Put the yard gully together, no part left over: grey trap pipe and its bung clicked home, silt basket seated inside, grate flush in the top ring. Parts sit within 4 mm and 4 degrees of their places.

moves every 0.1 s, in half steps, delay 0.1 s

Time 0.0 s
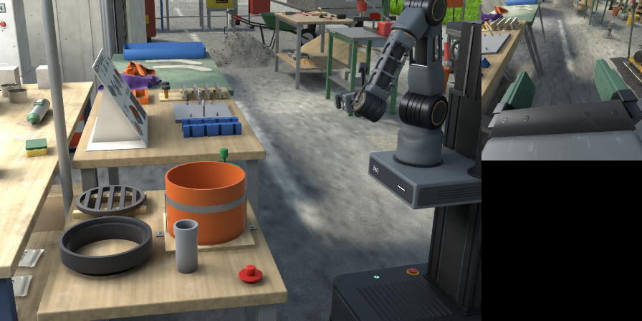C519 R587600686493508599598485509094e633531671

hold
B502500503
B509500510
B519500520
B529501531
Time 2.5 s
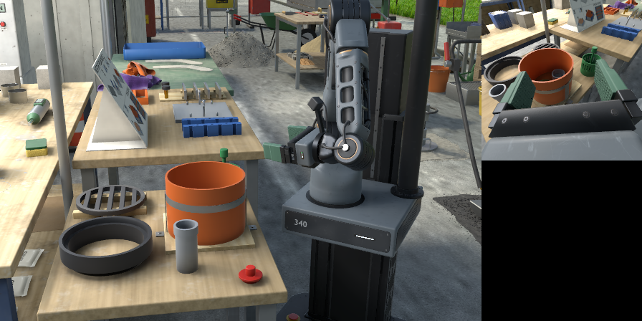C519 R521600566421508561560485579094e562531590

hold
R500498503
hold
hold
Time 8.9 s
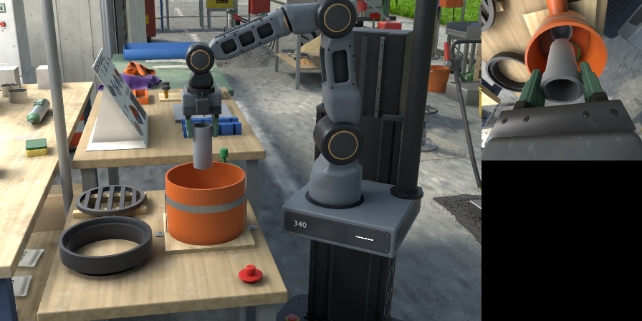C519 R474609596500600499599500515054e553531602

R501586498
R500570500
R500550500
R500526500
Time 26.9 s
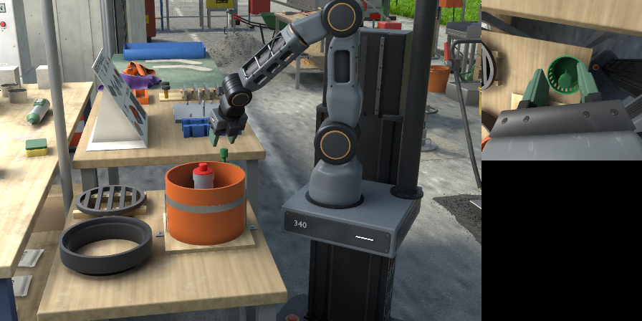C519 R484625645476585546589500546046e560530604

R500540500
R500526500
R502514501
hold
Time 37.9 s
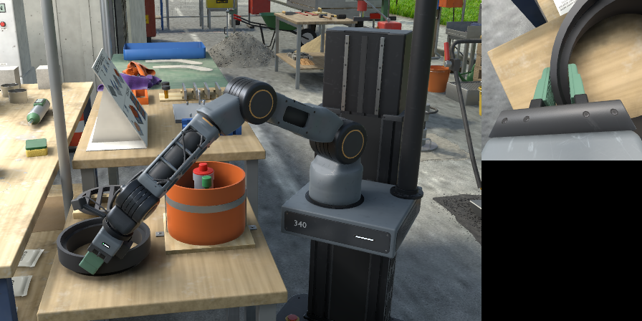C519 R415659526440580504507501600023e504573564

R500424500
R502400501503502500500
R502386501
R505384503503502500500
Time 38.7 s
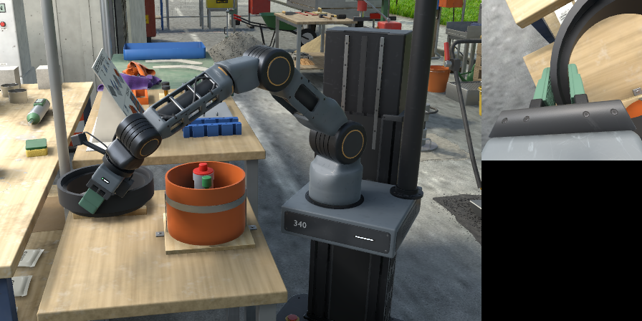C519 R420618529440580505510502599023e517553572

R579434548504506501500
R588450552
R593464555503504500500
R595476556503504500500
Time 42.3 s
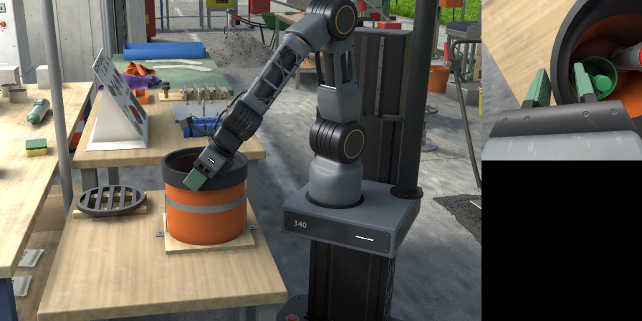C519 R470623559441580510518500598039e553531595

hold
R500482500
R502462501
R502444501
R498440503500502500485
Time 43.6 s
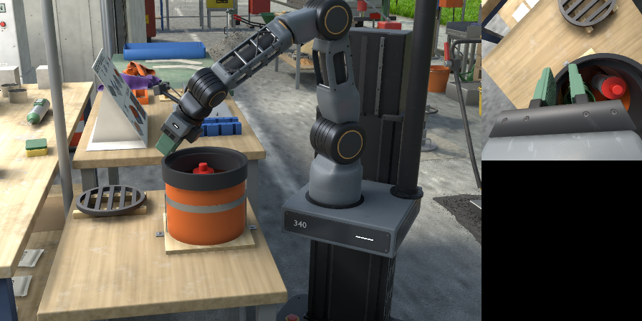C519 R448608580446580526544501590024e544533596

R417518584501552498500
R418522582500552500500
R419528580500552500500
R423534578500552500500
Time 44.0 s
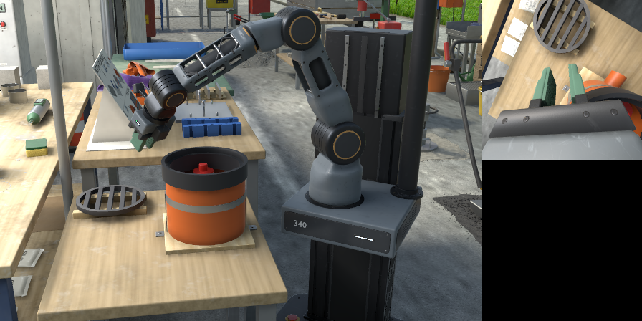C519 R431611597460581543573500568024e525541595

R425542577500554500500
R427550573500552500500
R430562568500548500500
R438572561502542501500
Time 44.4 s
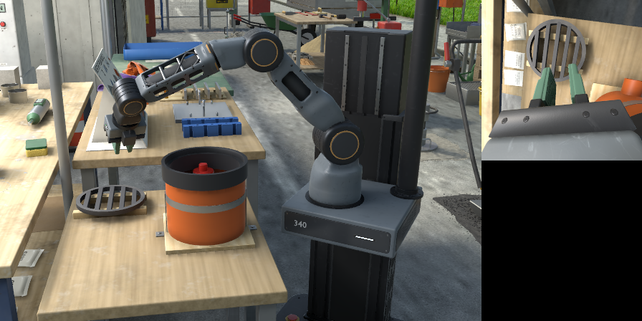C519 R415621613479582553593499537024e504557597

R450584550500532503500
R460590536500522503500
R476576520500512500500
R490554508500506500500
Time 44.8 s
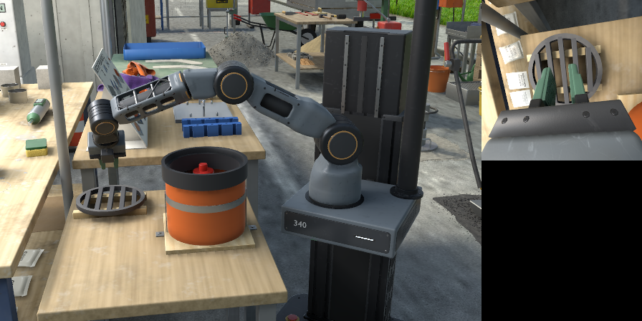C519 R406637622491582556599500517024e492576599

R498528503
hold
hold
hold
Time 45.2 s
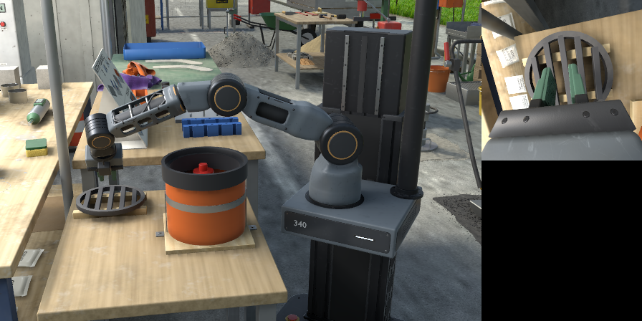C519 R405643623491582556599500515024e491578599

R501518498
R501540498
R502560497
R502566497502500501500
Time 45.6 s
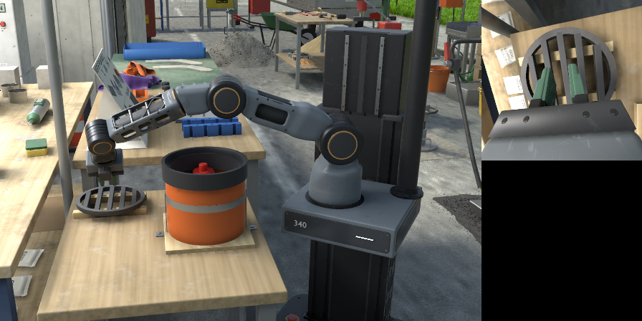C519 R405650623491582556599500515024e490581599

R503558500
R502542501
R500520500
hold
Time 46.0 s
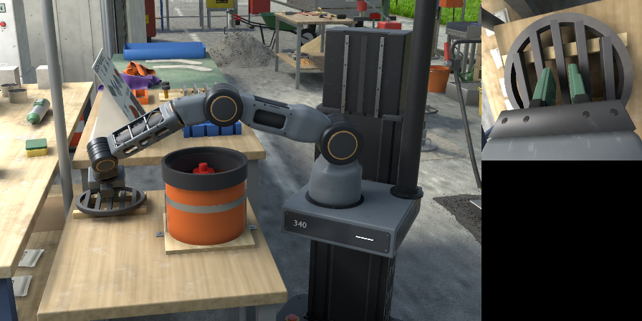C519 R405659623491582557599500515024e488585599

hold
R500498500500498500477
R500500500
R500502500500500500500
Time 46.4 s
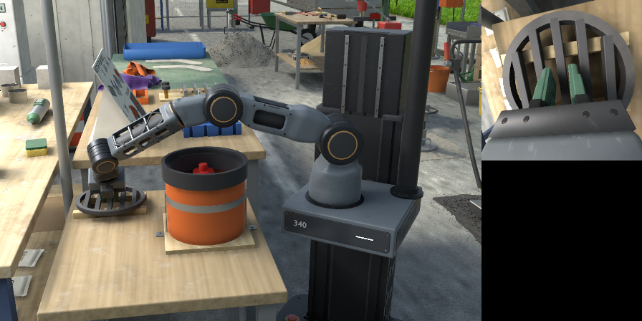C519 R405659622491582557599500516024e488585599

hold
R500500500
hold
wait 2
R498480499
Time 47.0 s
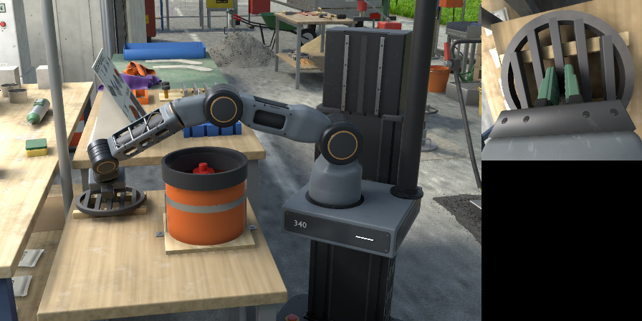C519 R406659622491582557599500515013e488585599

R498458499
R498420499
R501392498
R507374493
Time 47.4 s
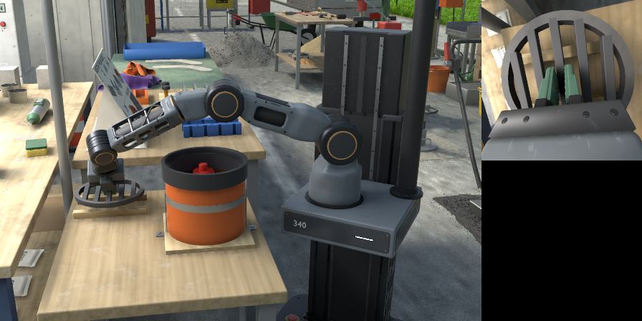C519 R405648623491582557599500516013e490579599

R515374489
R527378482
R538388478
R553398469
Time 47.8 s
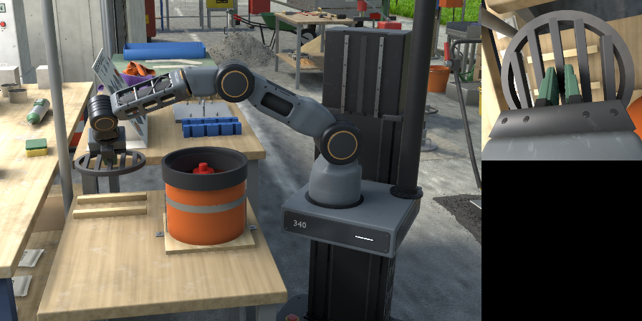C519 R410625620491582557599500516013e498565598

R565408463
R576422458
R584432454
R592444449
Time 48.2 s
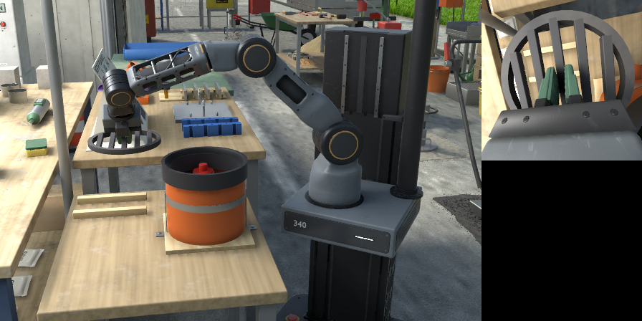C519 R425610612491582557599500516013e512550596

R595454447
R597466446
R598474447
R599482445
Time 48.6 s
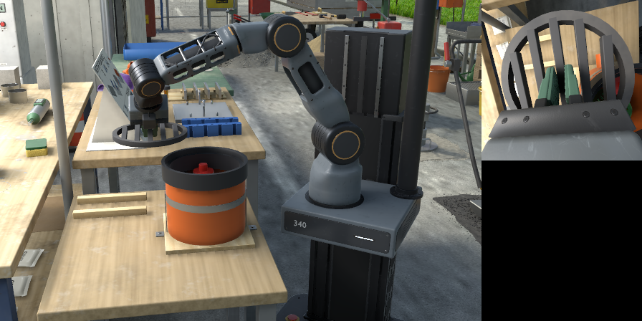C519 R444604601491582557599500516013e528539594

R599490445
R599498445
R597506446
R592514449
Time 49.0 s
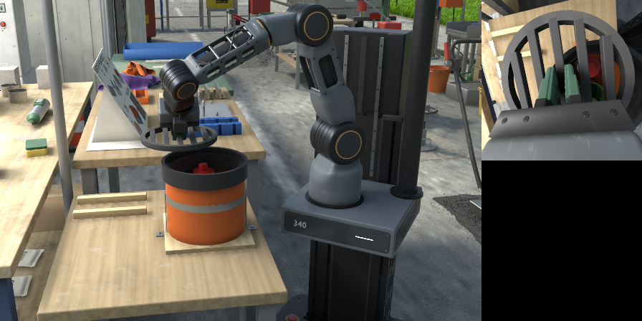C519 R465604591491582557599500516013e542533594

R576520458
R548524473
R525522486
R509512494
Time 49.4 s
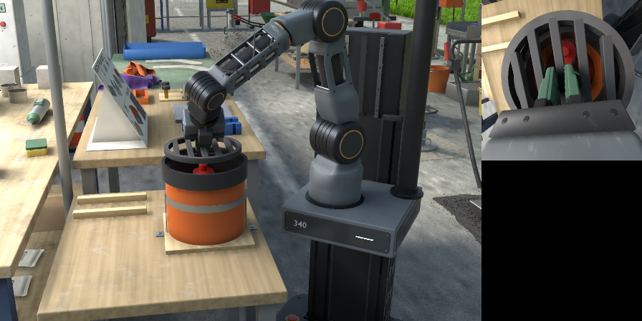C519 R476610585491582557599500516013e547532594

R502500497
hold
hold
R503502500
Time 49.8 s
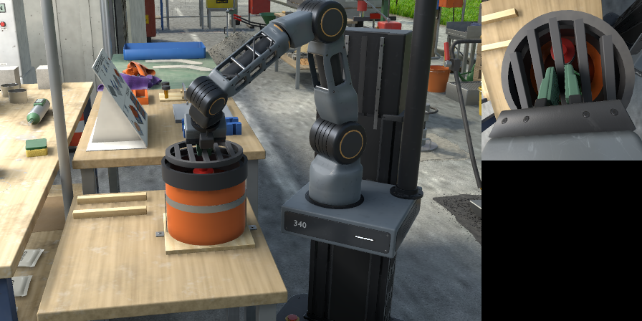C519 R476611585491582557599500515013e547532594

R503514500
R502520501
R500518500
R501514498
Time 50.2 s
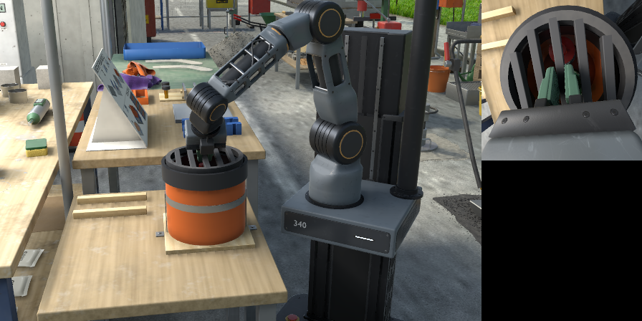C519 R476616585491582557599500515013e545533593

R502510497
hold
R501498498
hold
hold
R501492498
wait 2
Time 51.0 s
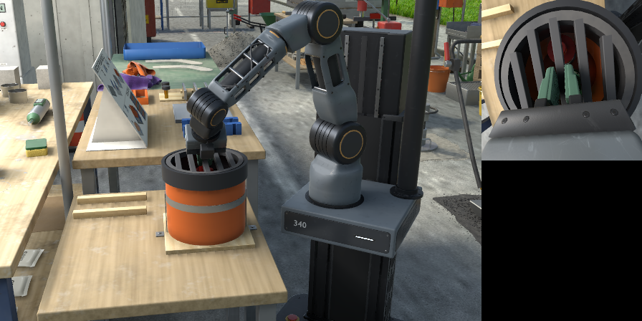C519 R476617585491582557599500515013e544533593

hold
R500500500500500500510
R500500500500500500509
hold
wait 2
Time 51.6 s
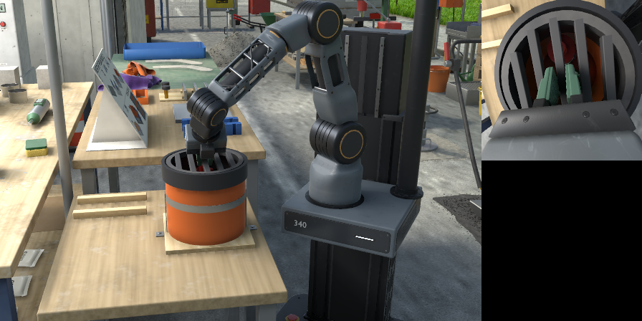C519 R476617585491582557599501516023e544533592

hold
hold
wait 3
R500484500
R500466500
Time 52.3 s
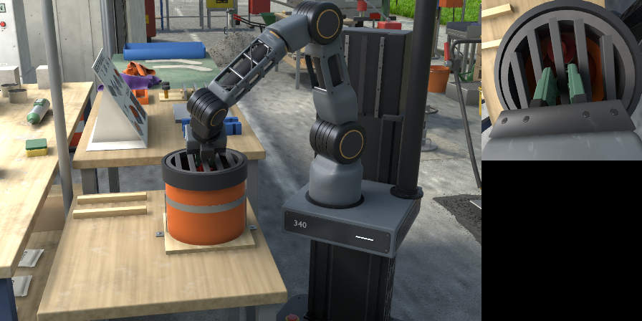C519 R476617585491582557599500515022e545533593

R502438497
R504420488
R505412472
R506418460
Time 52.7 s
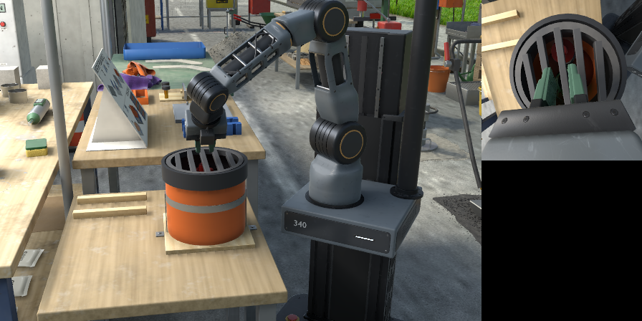C519 R476604583491582557599501516022e550532595

R504438463
R504458473
R502480487
hold
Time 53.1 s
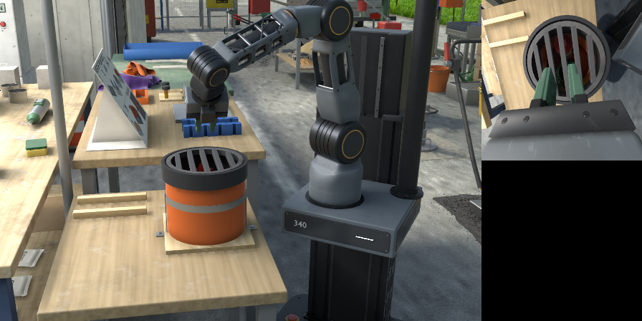C519 R477592577491582557599500516022e551532595

hold
hold
hold
hold
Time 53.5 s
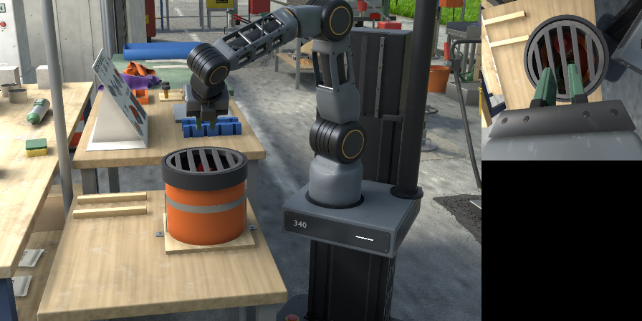C519 R477592576491582557599500516022e551532595

hold
hold
hold
hold
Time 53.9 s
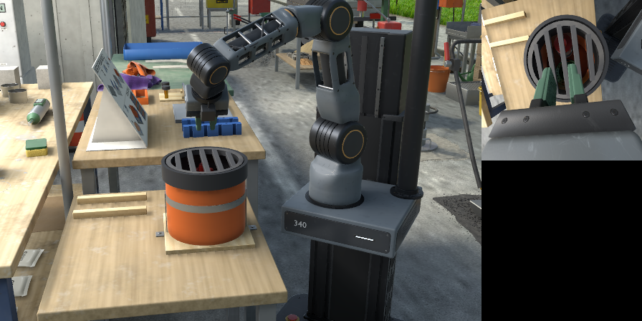C519 R477592576491582557599500516022e551532595

done
